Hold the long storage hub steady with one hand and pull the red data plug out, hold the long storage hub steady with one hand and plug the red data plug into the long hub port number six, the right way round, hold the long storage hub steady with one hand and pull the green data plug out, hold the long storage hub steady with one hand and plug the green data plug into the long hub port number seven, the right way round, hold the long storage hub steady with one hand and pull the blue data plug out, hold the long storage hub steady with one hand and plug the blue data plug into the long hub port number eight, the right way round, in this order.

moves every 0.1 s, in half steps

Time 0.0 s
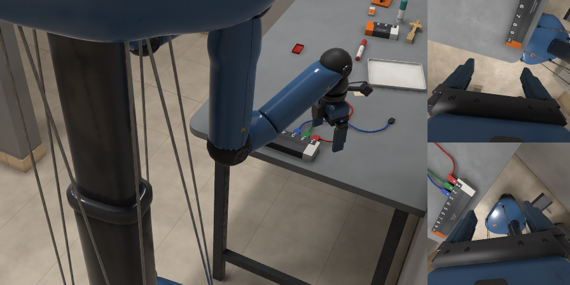C542 R578750541506600504538502407094e512716494 L516729623501600500464501407094e458697573

hold
B500501499
B500504495
B500508489
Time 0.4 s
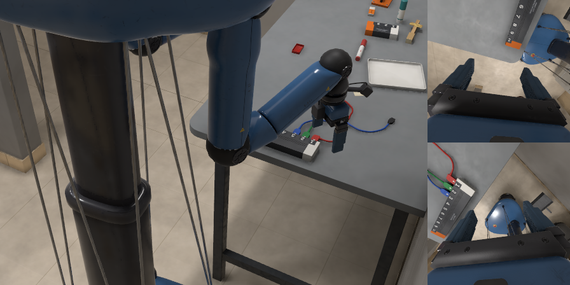C542 R578750540506600504536502407094e511716494 L516729623501600500463501407094e458697573

B499511484
B499515479
B499519474
B500522469
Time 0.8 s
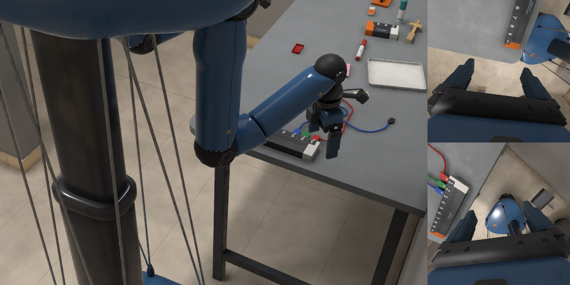C542 R573750533506600504530502405094e505716493 L518729621501600500456501410094e457697575

B500525465
B499529459
B499532455
B500535451
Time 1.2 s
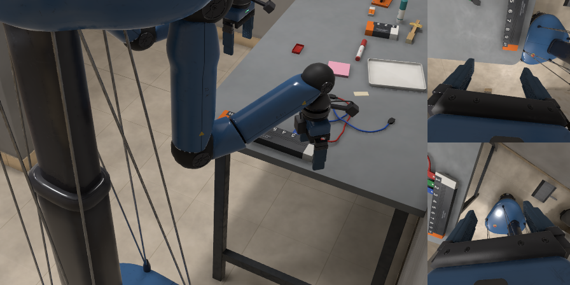C542 R565750523507600503517502401094e492716492 L521729617501600500445501417094e454697580

R497498500 B500538447
B500542442
B500544438
B500546435
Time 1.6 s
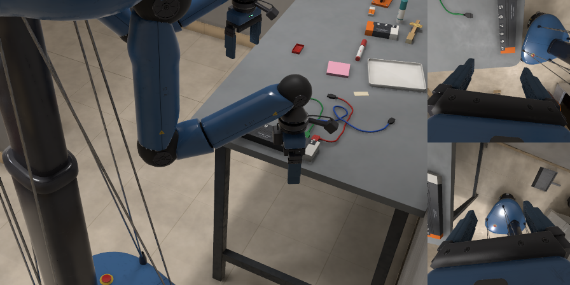C542 R550750510507600502499502400094e474716493 L525729611501600500430501428094e452697586

B500548432
B500551429
B501553426
B501554424
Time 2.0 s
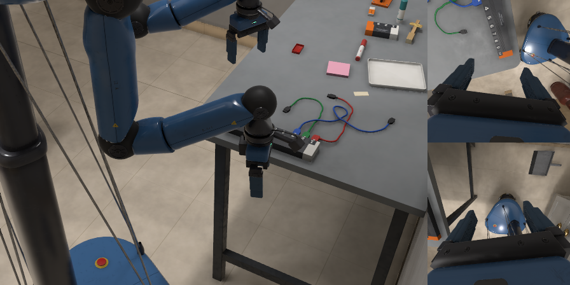C542 R529750499507600500476502403094e452716499 L527729602501600500416501446094e451697595

B501556422
B501557420
B501558419
B501558418
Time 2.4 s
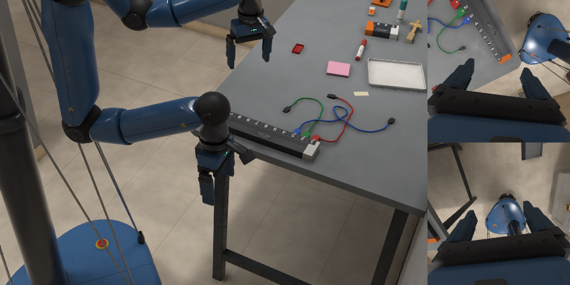C542 R504750493507600498453502412094e429716512 L528729593501600500405501468094e452697604

B501559417
B501560416
B501560416
B501560416
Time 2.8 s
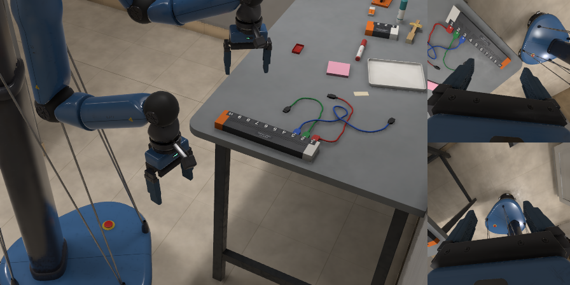C542 R477750492507600496432502427094e409716530 L526729583501600499400501494094e456697614

B501559417
B501559418
B502558419
B501557419
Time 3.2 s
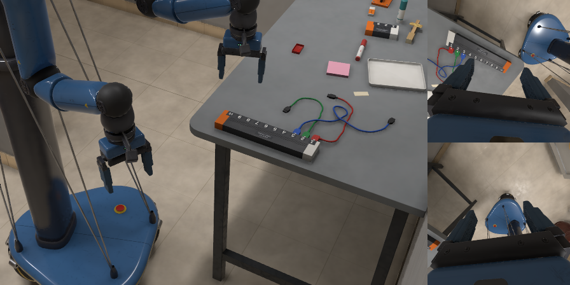C542 R451750499506600495415502447094e395716553 L521729575501600499402501520094e462697622

B501555422
B501554424
B501552427
B500550429
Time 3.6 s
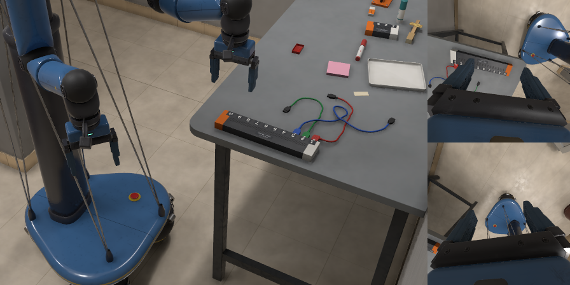C542 R430750511504600494405502468094e388716576 L516729568500600499409501542094e469697628

B500549432
B500547435
B500544439
B500541442
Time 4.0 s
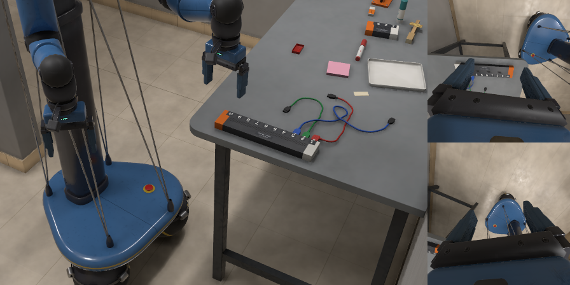C542 R414750525503600493401502487094e386716598 L510729564500600499419501559094e476697631

B500538446
B499535451
B499532455
B500529459
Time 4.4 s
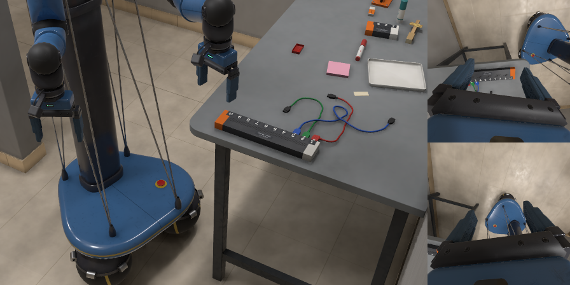C542 R404750537502600493400502503094e388716614 L505729561500600499429501571094e481697633

B500525464
B499522469
B499519473
B499515478
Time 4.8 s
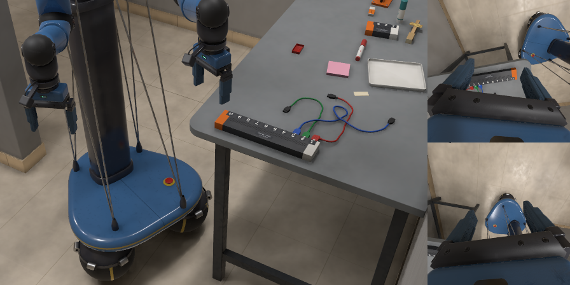C542 R400750544501600493401502511094e390716624 L502729559500600499435501576094e485697634

B499511484
B500508490
B500504494
hold
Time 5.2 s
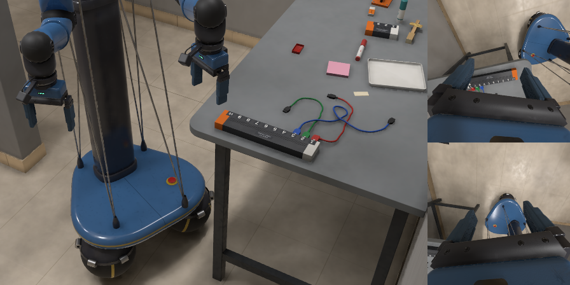C542 R398750547501600492401502515094e391716627 L501729559500600499438501579094e487697634

hold
hold
hold
hold
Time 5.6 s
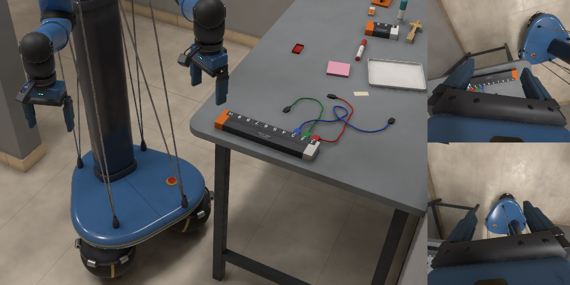C542 R398750547501600493401502515094e391716627 L500729559500600499438501579094e486697634

hold
R508500493500498500494 L508500503499498502460
R518500483497494500500 L515502507495498504460
R531500473496490502500 L521504509494498505460
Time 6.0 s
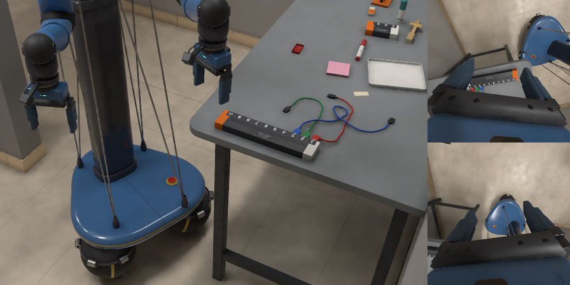C542 R400750545501600491401501511094e391716626 L503730560498600496437502578092e487697635

R543498467494488501500 L525504510494496505500
R550498465494486501500 L530502510492496507460
R552498465494484501500 L535504514491496508460
R557500465493484500500 L536504515491496508466
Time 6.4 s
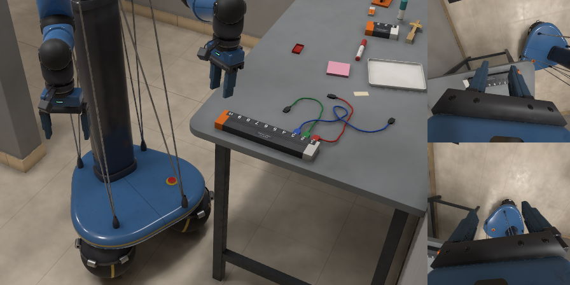C542 R412750537501599487400501500088e393716619 L510731562493599490435503576034e491700639

R562500469493486500500 L539504515490496510500
R563498470494486498500 L539504515488494509500
R565498474494484498500 L539504515488494509500
R567498478493484500500 L538506516490496510500
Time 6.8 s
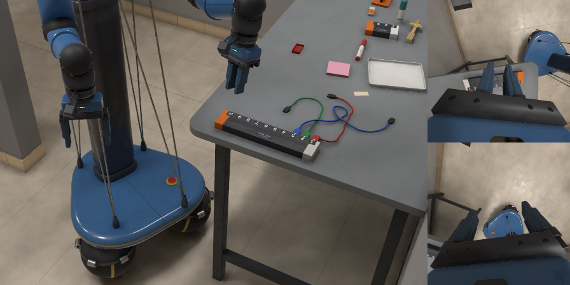C542 R426750530503598483401501488088e396716612 L518732566486597481432504573022e495702645

R569500480493484500500 L541504516490496510500
R572500482494484498500 L539502515490494507500
R575498484494484498500 L539504515490494507500
R574498489494484498500 L539506515490494510500
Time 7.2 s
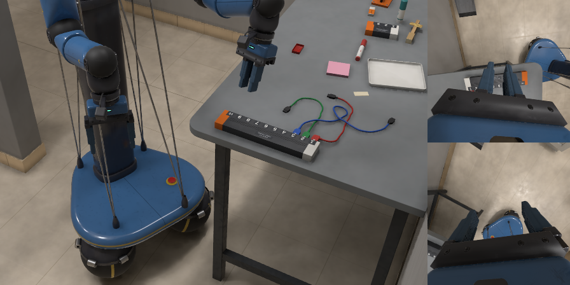C542 R443750526505598479403500476088e400714606 L527733569481594473428505570022e499704649

R576498493494484498500 L539504518490494510500
R578498497494484498500 L539502518488496509500
R580500501494484498500 L539502515488496509500
R582500502495484496500 L539504515491494508500
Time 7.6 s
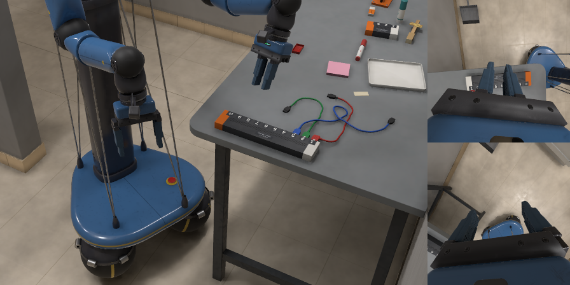C542 R460750526509596475407500464088e407713602 L536734572475590464425506566022e503704653

R581498507495484496500 L541504516491494508500
R583498511494484498500 L541504516488494509500
R583498513494484498500 L539504515488496509500
R584500519494484495500 L539504515490496510500
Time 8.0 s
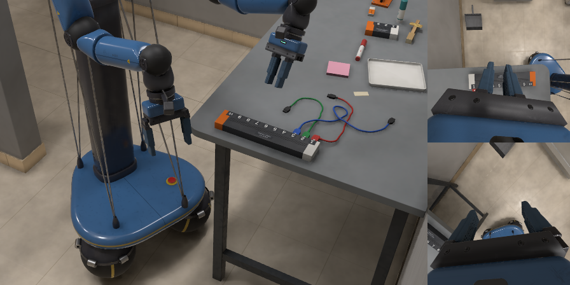C542 R477750528513595473411499454088e414710599 L544735575471585457423506563022e507704657

R585500525494482495500 L539502515490494510500
R584496529495482496500 L539502515490494507500
R581494532495484496500 L541502516490496507500
R582492535496484495500 L539502518488496509500
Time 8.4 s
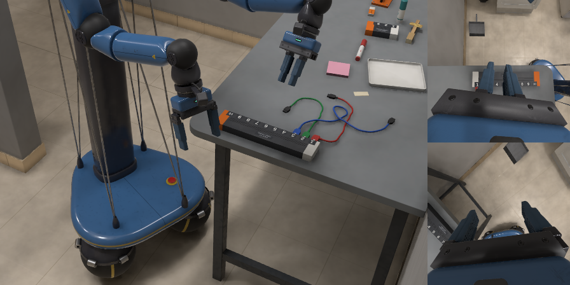C542 R498750535520594471419499442088e422708599 L554735579467579448420505560022e512703659

R584490539496484495500 L541502516488494509500
R583488543495484496500 L539502515490494510500
R582488548494482495500 L539502515490494510500
R578488553496482495500 L541504516490494507500
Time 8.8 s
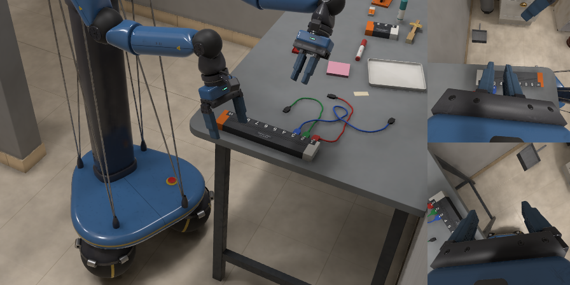C542 R517747545527592471427499432088e430705600 L563736583463571440417504556022e518701661

R577486557496484495500 L541504516490494507500
R576484561496484495500 L541500516490496510500
R574484564496482495500 L539502518490496510500
R572484568496482495500 L541502516490494507500
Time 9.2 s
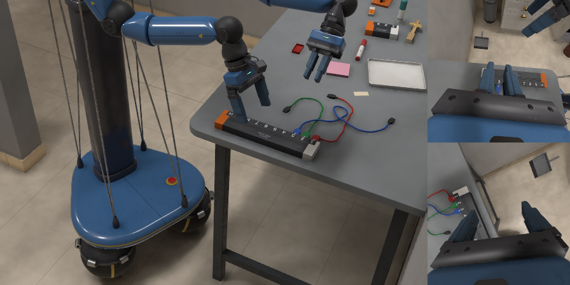C542 R534744559534590472437500423088e439701603 L572737586461564433415502552022e524698663

R571484572496482495500 L539502515490494507500
R567482577496484495500 L535500514491496508500
R564480577498484493500 L530502513492496507500
R557484574498484493500 L525500510494496505500
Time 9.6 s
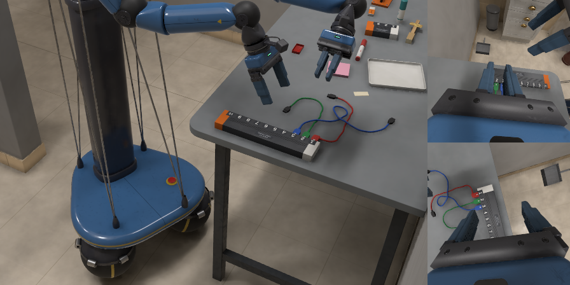C542 R547741573540588474446500416088e446697608 L579737589460557428413501550022e531693664

R546486565498486496500 L521500509495496504500
R530488546500490497500 L517500508495498504500
R518492529500494497500 L514500505498498503500
R507496513 L508500503499498502500
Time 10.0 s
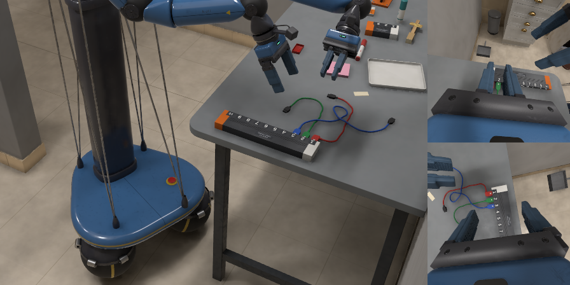C542 R555739585544587476453500412088e450694612 L584737591460553425412500547022e535690665

hold
hold
hold
hold
hold
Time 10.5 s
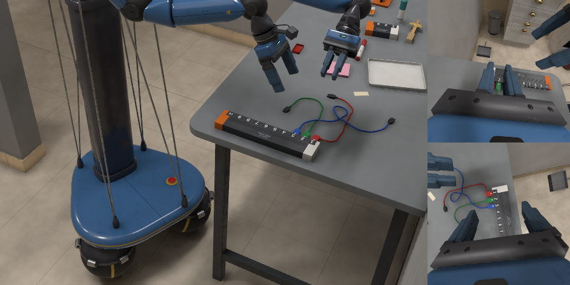C542 R555738585544587476453500412088e450694612 L584737591460553425412500547022e535690665

R500502500 L500502500
R500512500e500512500 L500512500e501512498
R500526500e500528500 L500526500e500528500
R500538500e500538500 L500538500e500538500
